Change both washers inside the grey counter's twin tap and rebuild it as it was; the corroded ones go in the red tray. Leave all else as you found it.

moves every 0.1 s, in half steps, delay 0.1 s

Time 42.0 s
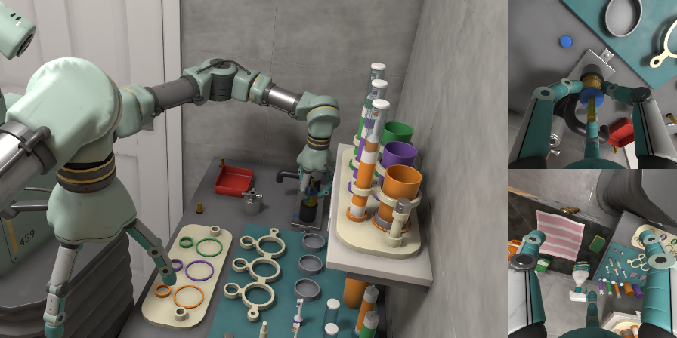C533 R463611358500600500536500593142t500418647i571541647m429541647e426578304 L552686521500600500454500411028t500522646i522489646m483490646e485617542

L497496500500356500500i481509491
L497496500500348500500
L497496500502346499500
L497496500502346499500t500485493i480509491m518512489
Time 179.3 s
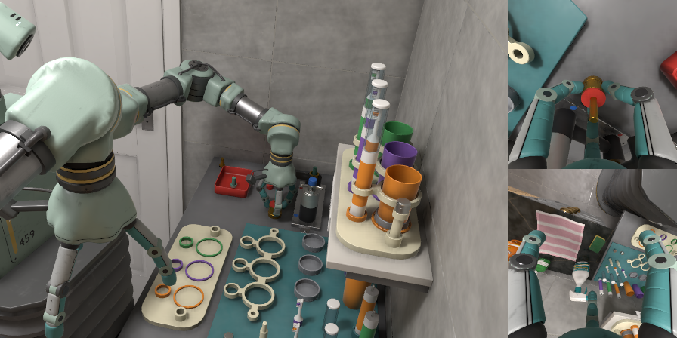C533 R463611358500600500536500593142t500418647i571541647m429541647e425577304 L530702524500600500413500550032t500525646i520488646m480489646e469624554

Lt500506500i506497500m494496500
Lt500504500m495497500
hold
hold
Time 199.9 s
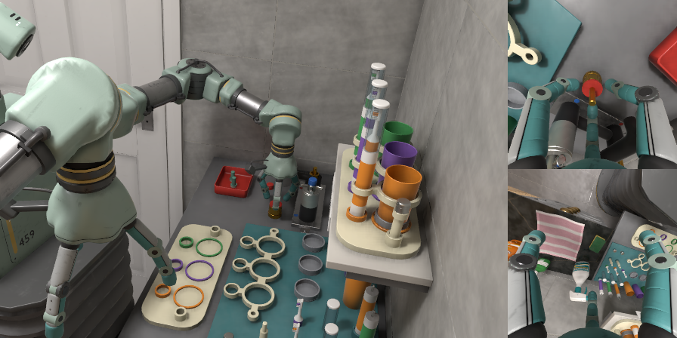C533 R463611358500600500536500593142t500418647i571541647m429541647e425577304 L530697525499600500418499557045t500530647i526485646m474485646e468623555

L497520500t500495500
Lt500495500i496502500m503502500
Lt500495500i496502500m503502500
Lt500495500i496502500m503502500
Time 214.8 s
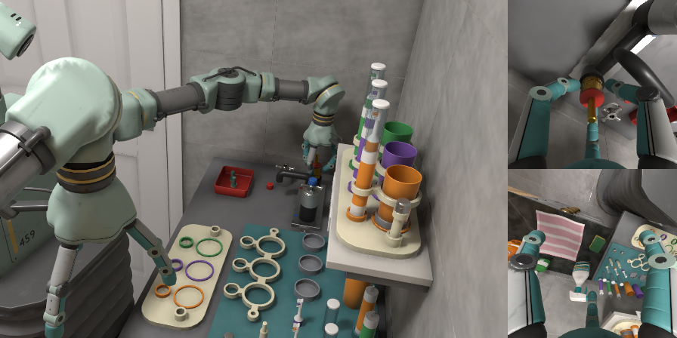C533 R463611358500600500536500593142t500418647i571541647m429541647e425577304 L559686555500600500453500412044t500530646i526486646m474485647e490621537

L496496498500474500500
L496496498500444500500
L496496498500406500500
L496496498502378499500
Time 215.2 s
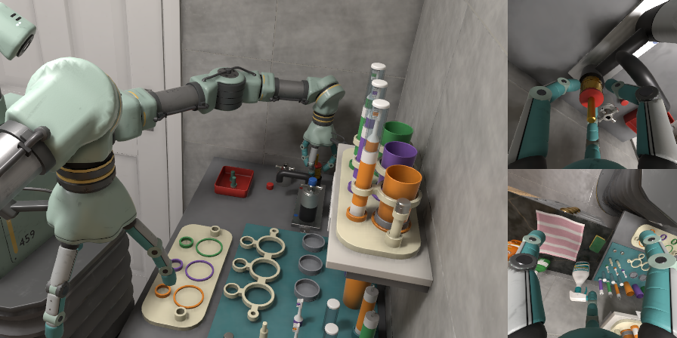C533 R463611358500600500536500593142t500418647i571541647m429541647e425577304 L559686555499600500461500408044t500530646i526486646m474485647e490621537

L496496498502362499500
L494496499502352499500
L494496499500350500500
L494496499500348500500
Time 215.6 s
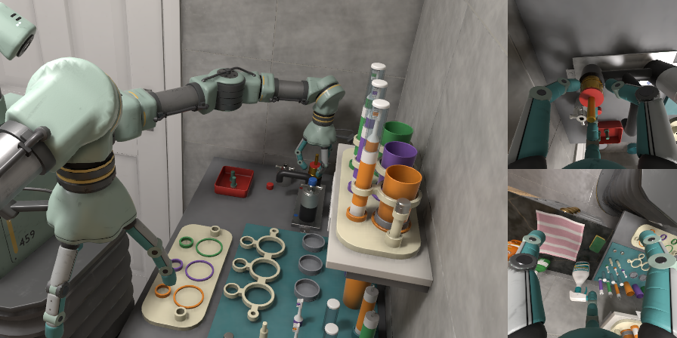C533 R463611358500600500536500593142t500418647i571541647m429541647e425577304 L559686555500600500527500404044t500530646i526486646m474485647e490622537

L496496498500348500500
L496496498502348499500
L496496498502348499500
L496496498502350499500
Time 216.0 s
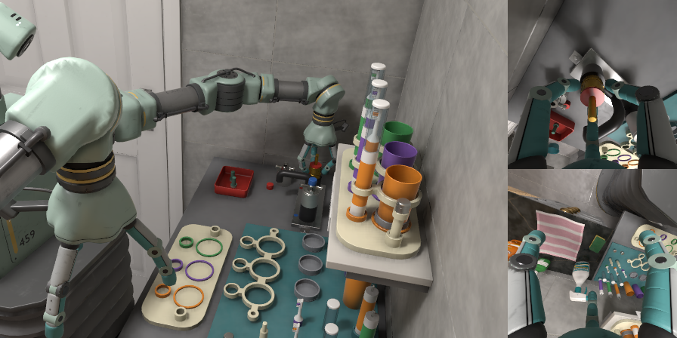C533 R463611358500600500536500593142t500418647i571541647m429541647e425577304 L559686555499600500592500461044t500530646i526486646m474485647e490622537

L496496498500350500500
L496496498500350500500
L496496498500348500500
L496496498500348500500
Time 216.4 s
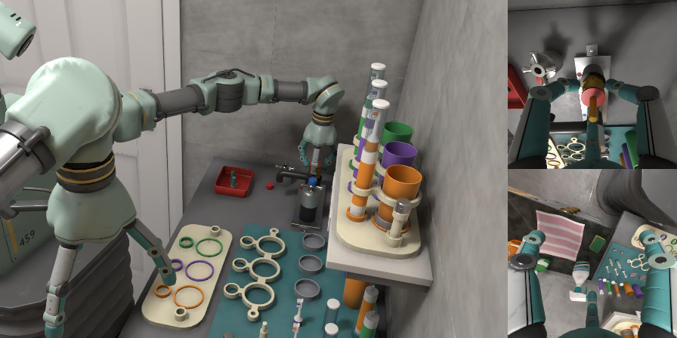C533 R463611358500600500536500593142t500418647i571541647m429541647e425577304 L559686555500600500592500539044t500530646i526486646m474485647e490623537

L496496498500348500500
L496496498500348500500
L496496498500348500500
L496496498500348500500
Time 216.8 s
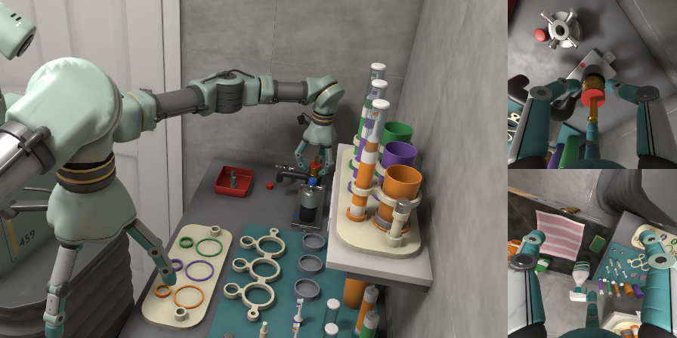C533 R463611358500600500536500593142t500418647i571541647m429541647e425577304 L559686555500600499536501593044t500530646i526486646m474485647e490624537

L496496498502348499500
L494496499500348500500
L495496496500348500500
L496496498500350500500t500496500i497501500m504502500
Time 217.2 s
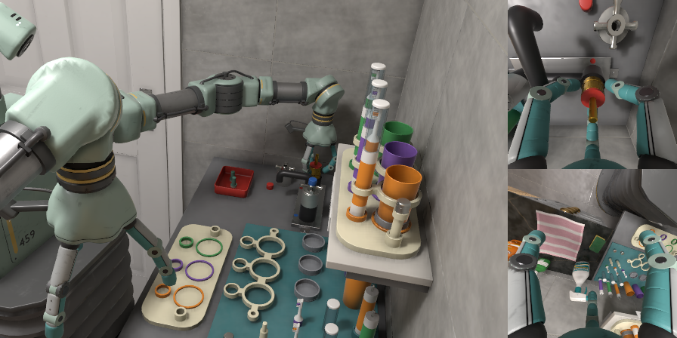C533 R463611358500600500536500593142t500418647i571541647m429541647e425577304 L559686555500600500458500591044t500530646i526486646m474485647e490625538

L496496498500350500500t500495500i496502500
L496498498500352500500m504502500
L496498498500370500500t500495500i496502500m504502500
L496496498500396500500t500495500i496502500m504502500
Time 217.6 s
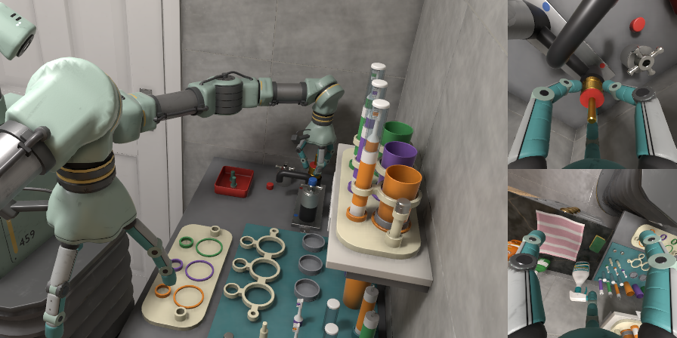C533 R463611358500600500536500593142t500418647i571541647m429541647e425577304 L559686555500600500406500534036t500526646i522487646m477487647e490625538

L496496498500434500500m504502500
L496496498500464500500t500495500i496502500m500501500
Lt500496498i494502498m506505497
L496496498500500500500t500488494i484508492m516511491
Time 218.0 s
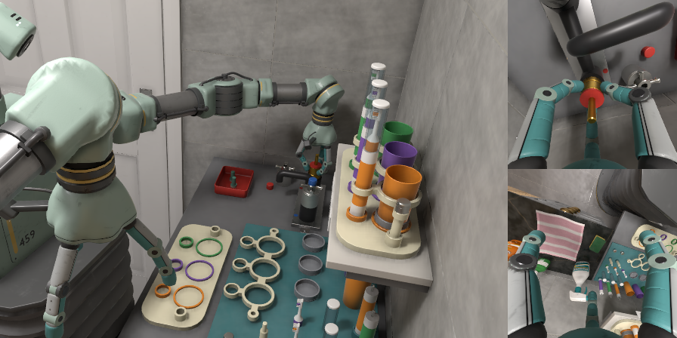C533 R463611358500600500536500593142t500418647i571541647m429541647e425577304 L559686555500600500400500497030t500522647i520489647m479487647e490626538

L496496498500526500500t500481490i475513485m526516484
L496496498500556500500t500480490i474513484m527517483
L496494498502594499500
L494494499502622499500
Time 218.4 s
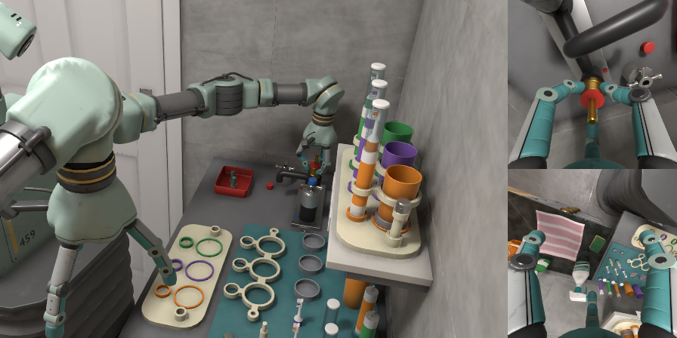C533 R464611358500600500536500593142t500418647i571541647m429541647e425577304 L559686555500600500401500512027t500520646i518490646m480489646e490626537

L496494498500642500500t500481490
L496494498500650500500
L496494498500652500500
L496494498499654498500
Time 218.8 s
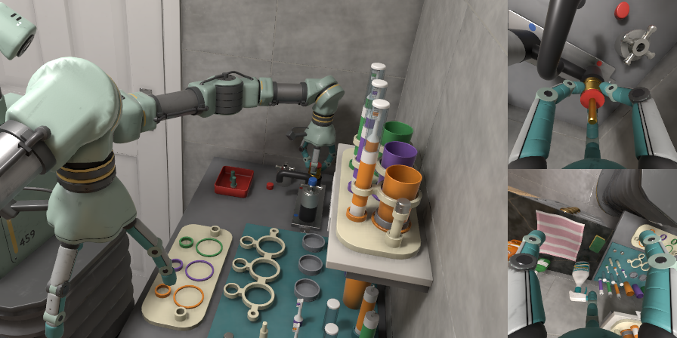C533 R463611358500600500536500593142t500418647i571541647m429541647e425577304 L559686555500600500433500575027t500520646i518490646m480489646e490625538

L496494498500654500500
L498494497500654500500
L496494495500654500500
L496494495500654500500
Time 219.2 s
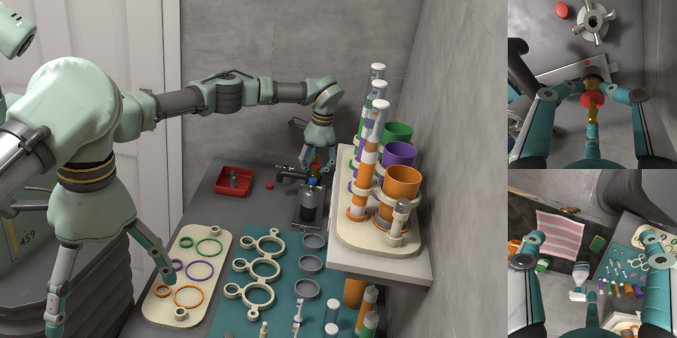C533 R463611358500600500536500593142t500418647i571541647m429541647e425577304 L559686555500600500508500600027t500520646i518490646m480489646e490624538

L496494495500654500500
L496494495500654500500i476511485m527514483
L495494494500652500500
L495494494498652501500
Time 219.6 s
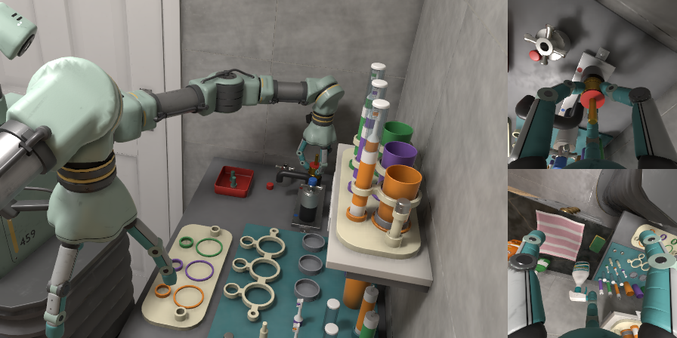C533 R464611358500600500536500593142t500418647i571541647m429541647e425578304 L559686555500600500578500563027t500521646i518490645m480489646e490623538

L495494494498654501500
L494494495498654501500
L492494493500654500500
L492494493500654500500
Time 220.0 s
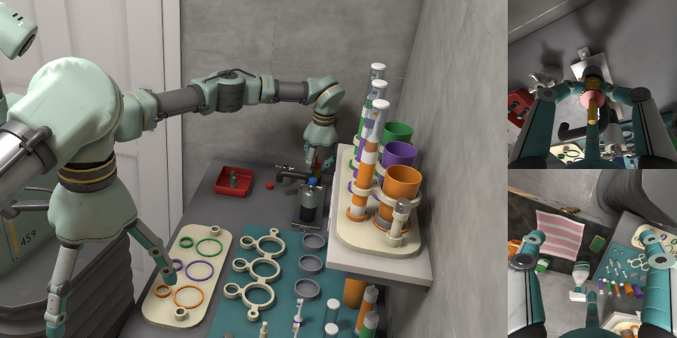C533 R464611358500600500536500593142t500418647i571541647m429541647e425578304 L559687555500600500599500487027t500521646i518490645m480489646e490623537

L492494493500654500500
L491494494500654500500
L491494494500652500500
L492494496500652500500
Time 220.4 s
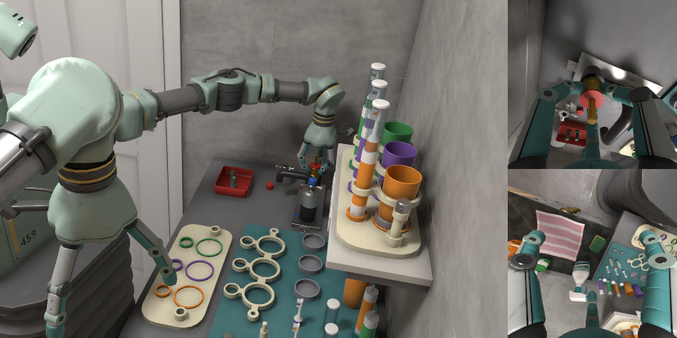C533 R464611358500600500536500593142t500418647i571541647m429541647e425578304 L559687555500600500567500425027t500520646i519490646m481489646e490622538

L490494497500652500500
L490494497500648500500t500486493i480508489m520512489
L492494499500624500500t500495498i493503497m507504497
L492494499501594502500t500501500i501500500m499500500
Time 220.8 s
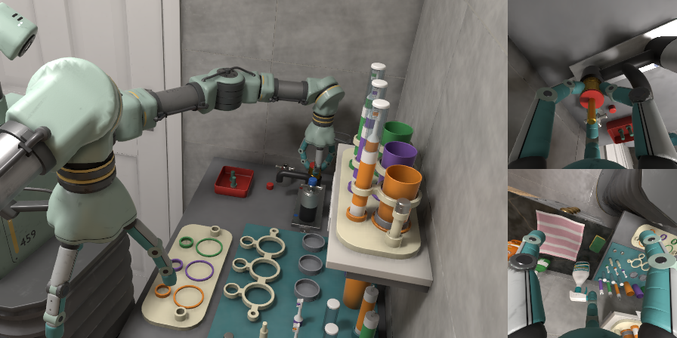C533 R464611358500600500536500593142t500418647i571541647m429541647e425578304 L559687554501600500483500401027t500520645i519489646m481488646e490621538

L493494500501556502500t500502500i502500500m499499500
Lt500503500i503499500m498499500
L494496499t500504500i503499500m497498500
Lt500506500i504497500m496498500
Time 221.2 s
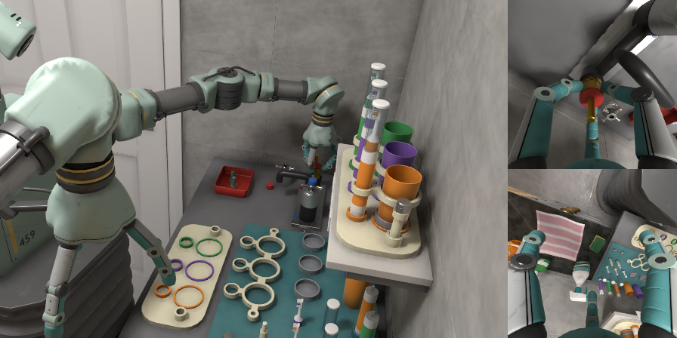C533 R463611358500600500536500593142t500418647i571541647m429541647e425577304 L559686555500600501453500412033t500523646i522488646m479487646e490621538

Lt500506500
Lm497499500
L496496498500496500500
L496496498500474500500
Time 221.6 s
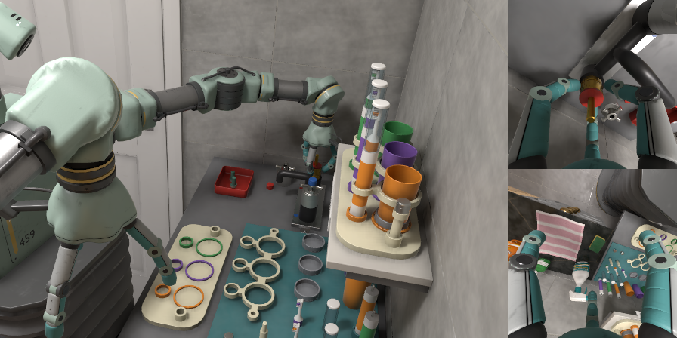C533 R463611358500600500536500593142t500418647i571541647m429541647e425577304 L559686555500600501453500412043t500530646i525485646m475485646e490621538

L496496498500444500500t500500501
L496496498500408500500
L496496498500378500500
L496496498500360500500
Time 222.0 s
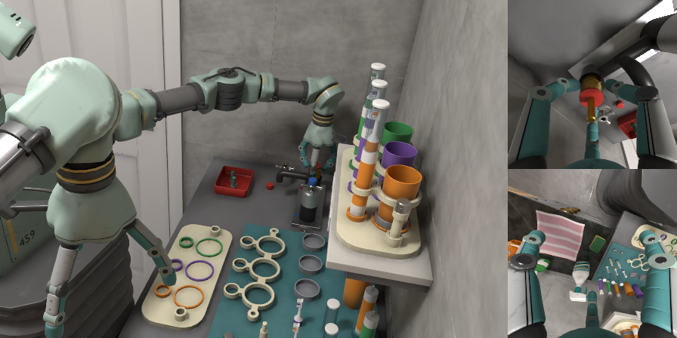C533 R463611358500600500536500593142t500418647i571541647m429541647e425577304 L559686555500600500480500402044t500530647i526485646m474485646e490621537

L496496498502352499500
L496496498502350499500
L496496498502350499500
L494496499500348500500
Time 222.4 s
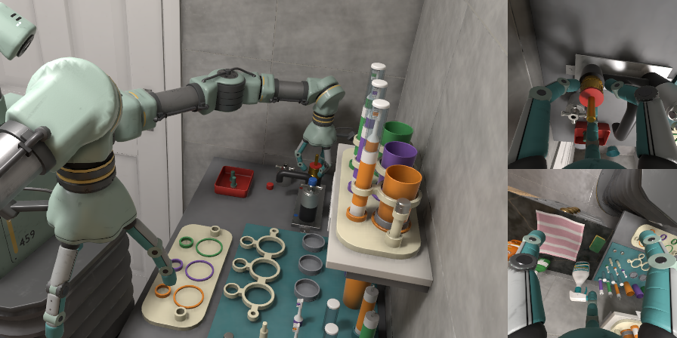C533 R463611358500600500536500593142t500418647i571541647m429541647e425577304 L559686555499600500554500416044t500530647i526485646m474485646e490622537

L494496499500348500500
L496496498500348500500
L496496498502350499500
L496496498502350499500
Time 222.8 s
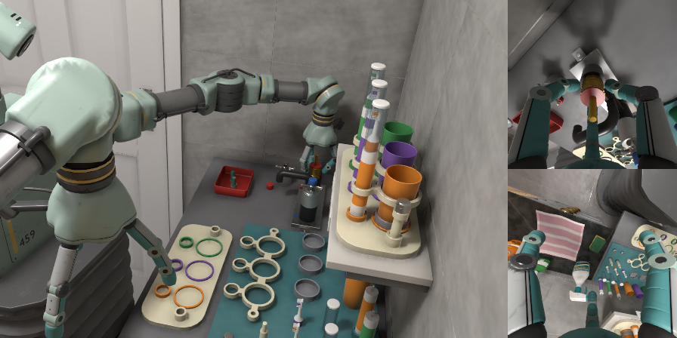C533 R463611358500600500536500593142t500418647i571541647m429541647e425577304 L559686555499600500598501480044t500530647i526485646m474485646e490623537

L496496498502348499500
L496496498500348500500
L496496498500348500500
L496496498500348500500
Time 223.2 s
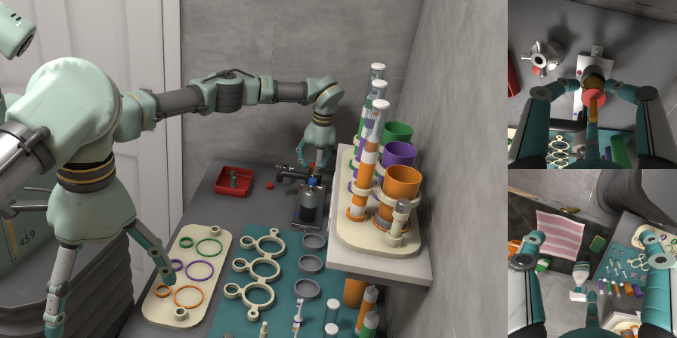C533 R463611358500600500536500593142t500418647i571541647m429541647e425577304 L559686555500600500582500557044t500530647i526485646m474485646e490623538

L496496498500348500500
L496496498500348500500
L496496498500350500500
L496496498500350500500
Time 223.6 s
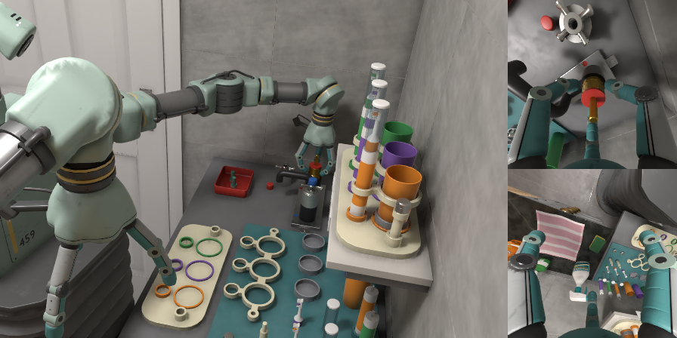C533 R463611358500600500536500593142t500418647i571541647m429541647e425577304 L559686555500600499517501599044t500530647i526485646m474485646e490624537

L496496498500348500500
L495496496500348500500
L496496498502348499500
L496496498500348500500
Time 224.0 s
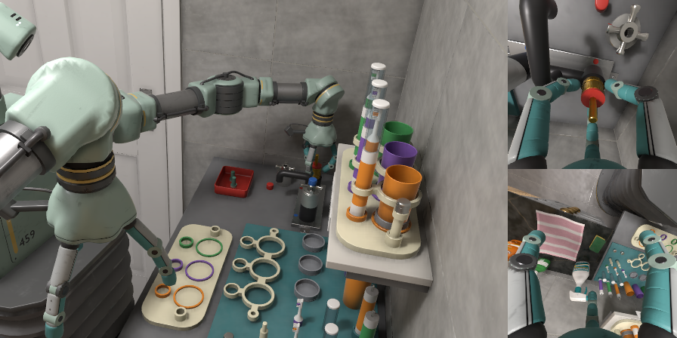C533 R463611358500600500536500593142t500418647i571541647m429541647e425577304 L559686555500600499441500581044t500530647i526485646m474485646e490625538

L496496498500352500500t500495500i497502500m503502500
L496496498500370500500i496502500m504502500
L496496498500396500500t500494500m504502500
L496498498500434500500t500494500i496502500m504502500
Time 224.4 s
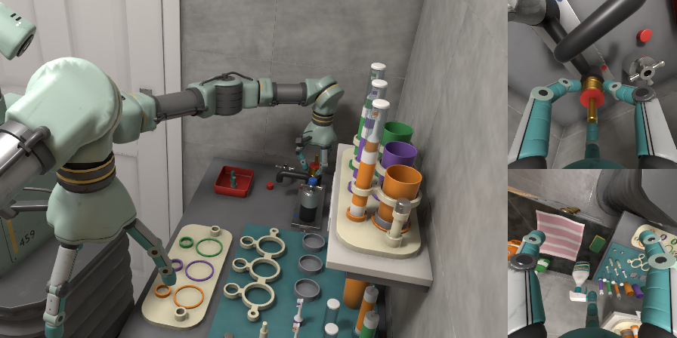C533 R463611358500600500536500593142t500418647i571541647m429541647e425577304 L559686555500600500402500518037t500526647i523487646m476487646e490626538

Lt500495500i496502500m504502500
L496496498500486500500t500494500i496502500m504503500
Lt500500499i496502500m499500500
Lt500487494i486509493m515509493
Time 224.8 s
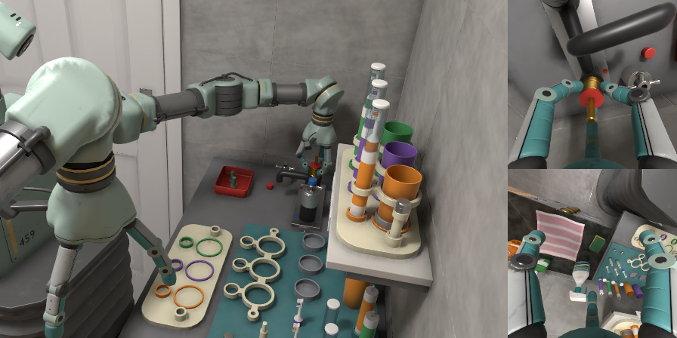C533 R463611358500600500536500593142t500418647i571541647m429541647e425577304 L559686555500600500400500497031t500521648i520488647m479487647e490626538

Lt500475486i471517481m530517481
L496496498500506500500t500474486i471517479m531518479
L496496498500528500500t500476487i472516481m528516481
L495494496500558500500t500474485i469518478m531517478
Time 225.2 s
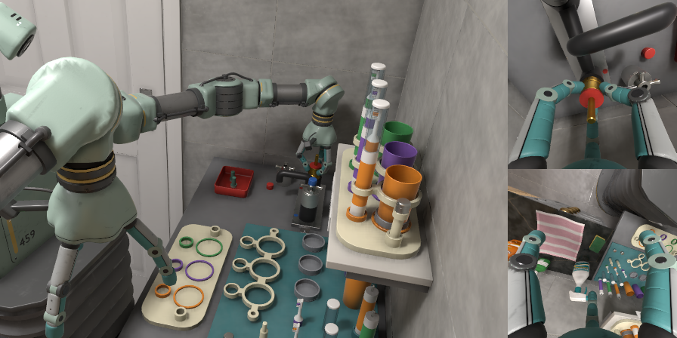C533 R463611358500600500536500593142t500418647i571541647m429541647e425577304 L559687555500600500400500497027t500520646i519489646m480489646e490626537

L496494498502596499500t500477488i473516482m528515482
L496494498500626500500
L496494495499644498500m528514482
L496494495500652500500
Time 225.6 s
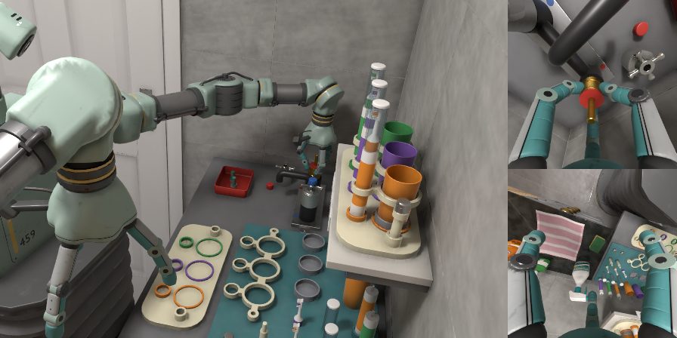C533 R463611358500600500536500593142t500418647i571541647m429541647e425577304 L559687555500600500410500544027t500520646i518489646m480490646e490626538

L496494495499656498500
L496494495500658500500t500474485i470519478m532516478
L495494494500658500500t500471483i467521474m535518475
L495494494500656500500t500468480i464522470m538519470
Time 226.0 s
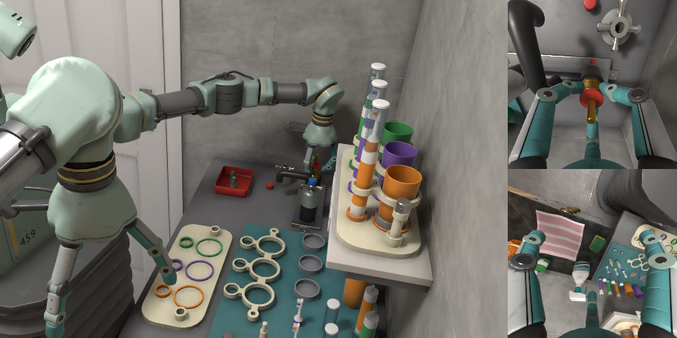C533 R464611358500600500536500593142t500418647i571541647m429541647e425578304 L559687555500600500471500596026t500520646i518489646m480490646e490625538

L494494495500656500500
L494494495498656501500
L494494495498658501500m538519471
L492494493498658501500
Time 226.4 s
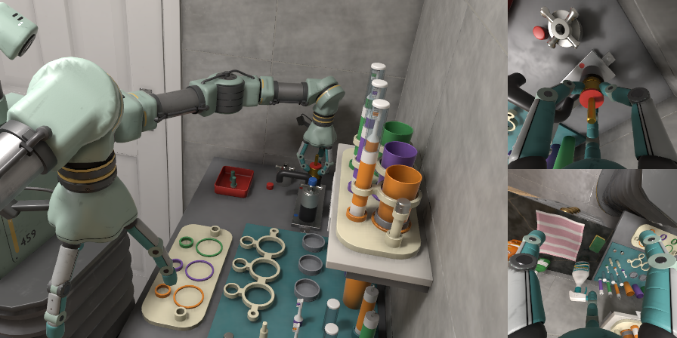C533 R464611358500600500536500593142t500418647i571541647m429541647e425578304 L559687555500600500551500586026t500520646i518489646m480490646e490624538

L492494493500658500500
L491494494500656500500
L492494496500648500500
L492494496498634501500
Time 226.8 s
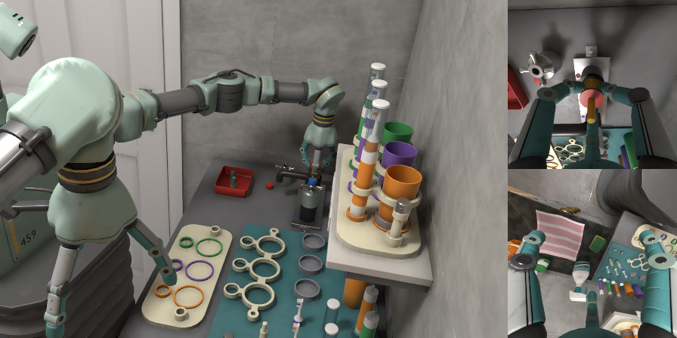C533 R464611358500600500536500593142t500418647i571541647m429541647e425578304 L559687555500600500598500521026t500520646i519490646m481490646e490623538

L492494496498610501500
L490494497498584501500
L490494497500566500500
L490494497500556500500m537517471
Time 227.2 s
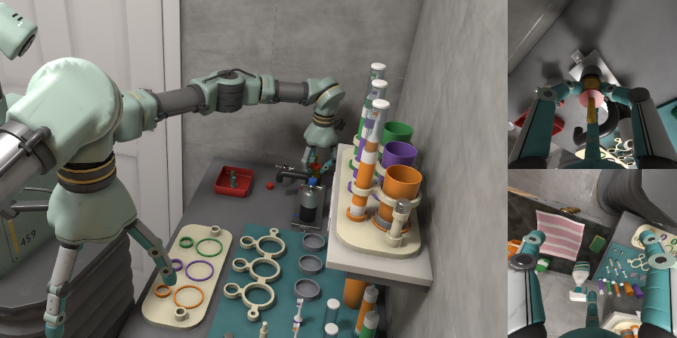C533 R464611358500600500536500593142t500418647i571541647m429541647e425578304 L559687555500600500593500464026t500520646i518489646m481490646e490623537

L490494497500554500500
L490494497500554500500i465524469m538516471
L490494497500554500500
L490494497500552500500
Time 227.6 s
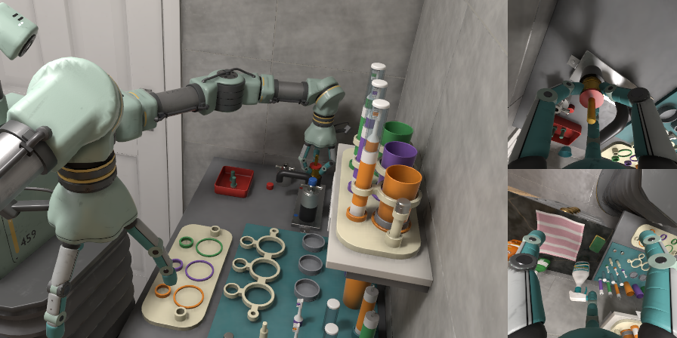C533 R464611358500600500536500593142t500418647i571541647m429541647e425578304 L559687555500600500579500439026t500520646i518488646m480491646e490622538

L492494499500542500500
L492494499498532501500i466526469m540513471
L490494497500524503500
L490494497501522502500t500469481i469529470m542510471
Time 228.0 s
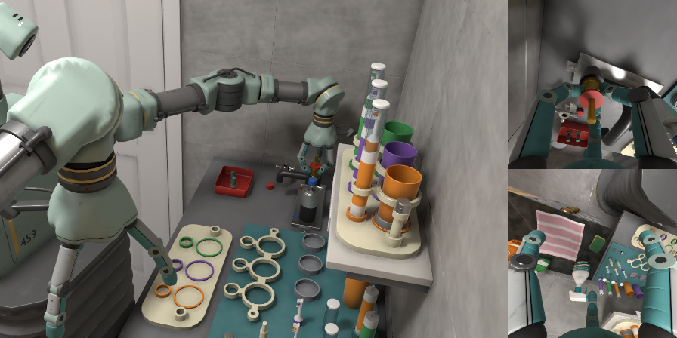C533 R464611358500600500536500593142t500418647i571541647m429541647e425578304 L559687555500600500564500423026t500519646i516485645m478494645e490622538

L490494497501520502500
L490494497500520500500i469532469m543508471
L493494498500496500500
Li470534468m543506471
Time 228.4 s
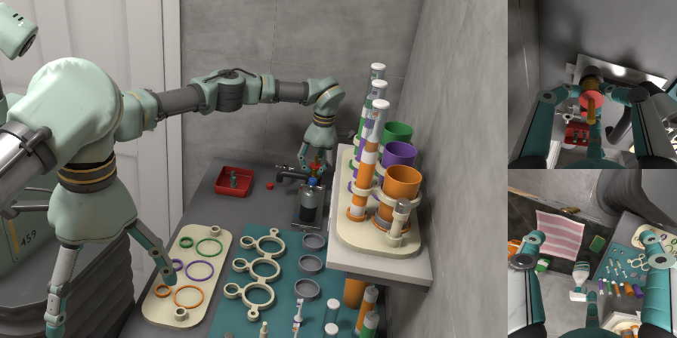C533 R464611358500600500536500593142t500418647i571541647m429541647e425578304 L559687555500600500557500418026t500519646i515484645m478495645e490622537

Lt499470481i471534469m544506471
hold
Lt499470481i471534469m544505471
L493494498500498500500t499479489i478525481m532504483
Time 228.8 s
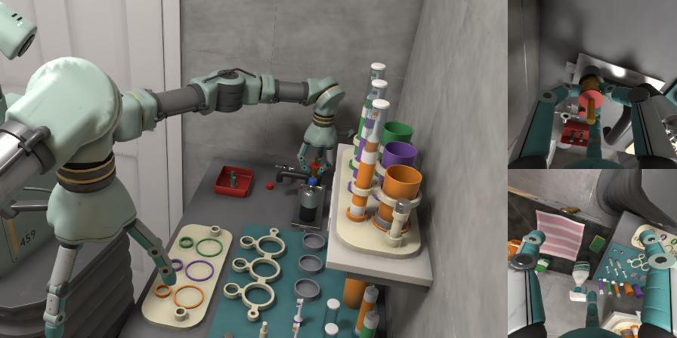C533 R463611358500600500536500593142t500418647i571541647m429541647e425577304 L559687555500600500561500421026t500519646i516485645m479494645e490622537

L493494498500488500500t500495498i494507497m508501497
L493494498500480500500t500501500i501500500m499500500
Lt500502500i501499500m498499500
Lt500503500i502499500m497499500
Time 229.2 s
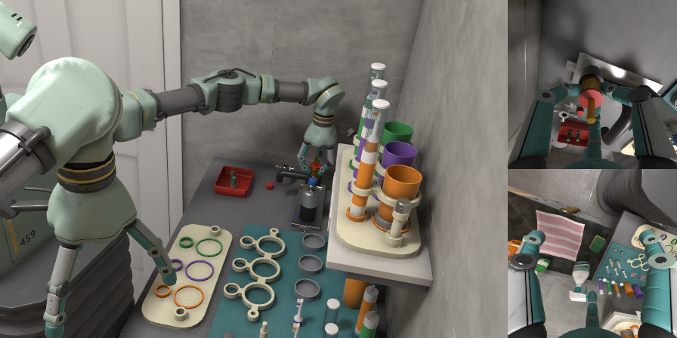C533 R463611358500600500536500593142t500418647i571541647m429541647e425577304 L559687555500600500566500425030t500521646i518484646m477493646e490622537

Lt500506500i504498500m496497500
L496492498t500507500i505499500m496496500
L497476500t500514500i513496500m491490500
L497456500t500515500i514496500m490490500
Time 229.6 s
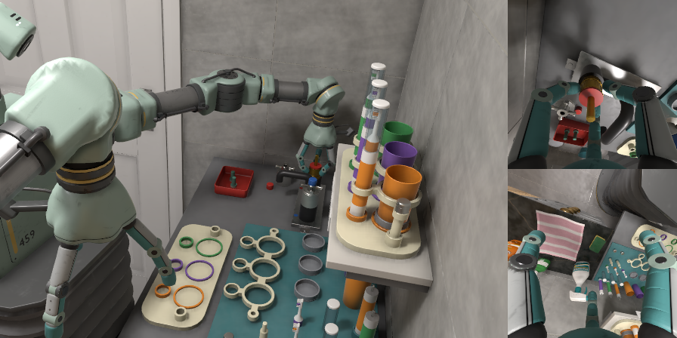C533 R463611358500600500536500593142t500418647i571541647m429541647e425577304 L559686554500600500568500427040t500527646i522482646m474490646e490622537

L496436498i511497500
L492420499m495495500
L482404506
L465398516
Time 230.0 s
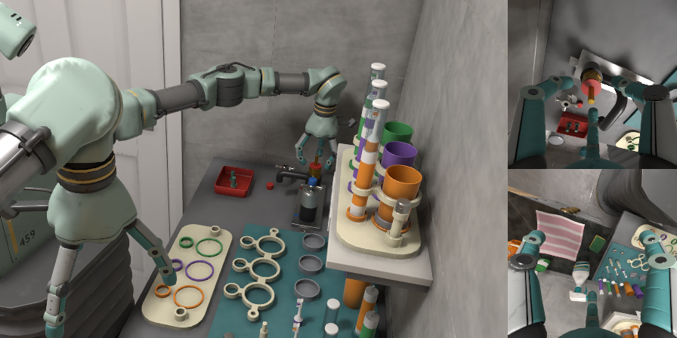C533 R463611358500600500536500593142t500418647i571541647m429541647e425577304 L559678554500600500568500427065t500541646i534479646m465481646e490619537

L438414533
L414448545
L403502551
L408548547
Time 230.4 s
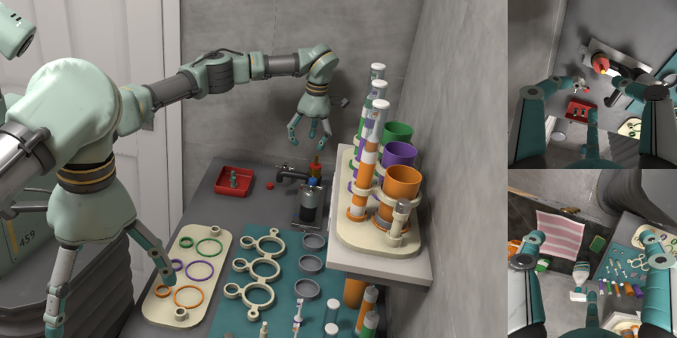C533 R463611358500600500536500593142t500418647i571541647m429541647e425577304 L551666559500600500568500427066t500541646i535479646m464480646e483614544

L426588537
L446604527
L466602515
L480582507
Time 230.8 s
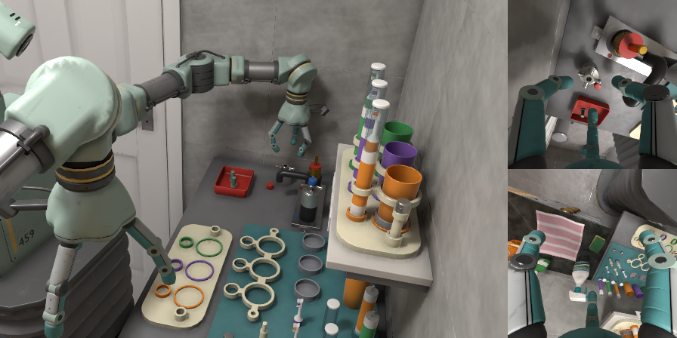C533 R463611358500600500536500593142t500418647i571541647m429541647e425577304 L539679566500600500568500427066t500541646i535479646m464480646e470618553

L490552503
L493524500502498499500
hold
hold
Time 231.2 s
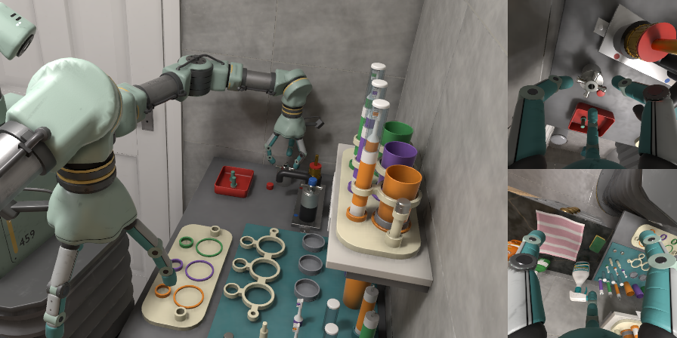C533 R464611358500600500536500593142t500418647i571541647m429541647e425578304 L538687566500600500568500427066t500541646i535479646m464480646e469621555

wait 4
L499496498
hold
hold
hold
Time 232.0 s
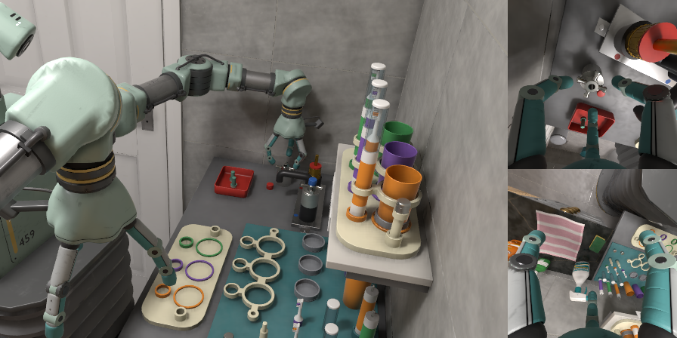C533 R463611358500600500536500593142t500418647i571541647m429541647e425578304 L538688566500600501569500427066t500541646i535479646m464480646e468621555

L497520500
L497542502
L497558502
L496560501t500496500i497503500m503501500
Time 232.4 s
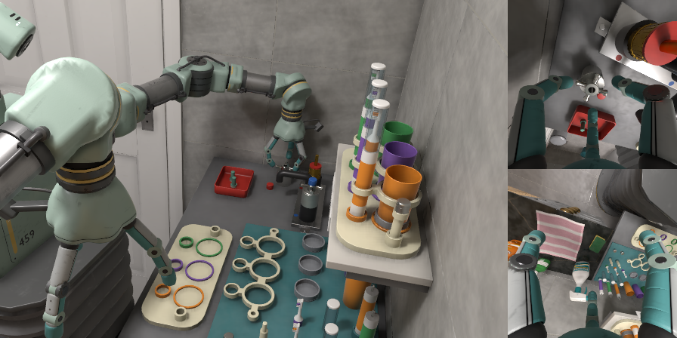C533 R463611358500600500536500593142t500418647i571541647m429541647e425577304 L538691566500600501569501427066t500541646i535479646m464480646e469621554

L496554501m504502500
L496548501t500496500i496503500
L496532498t500496500i496502500m504502500
L496518498t500496500i496502500m504502500
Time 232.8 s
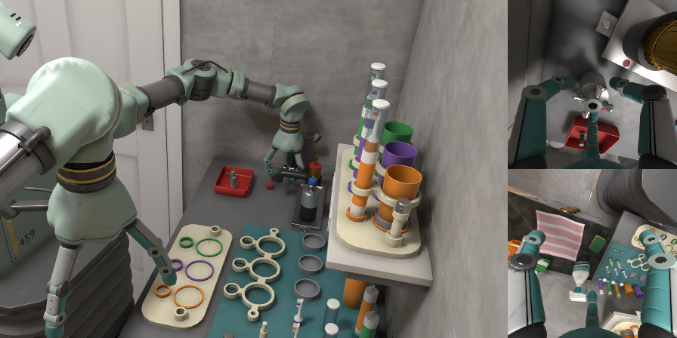C533 R463611358500600500536500593142t500418647i571541647m429541647e425578304 L538700567500600501569501427058t500537646i532482646m467481646e470623553

Lt500496500i496502500
Lt500496500i496502500m503502500
Lt500496500i496502500m503502500
Lt500496500i496502500m503502500
